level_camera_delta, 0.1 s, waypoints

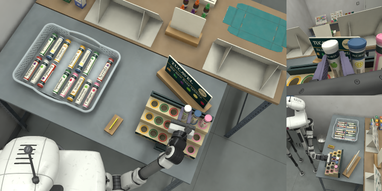R 300 1414 488, 30 16 94, 95 0 -31, 28. Base. Camera 2494, 7 93 37, 100 -7 0

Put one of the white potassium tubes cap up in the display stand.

R500505499500488500472 B500500500
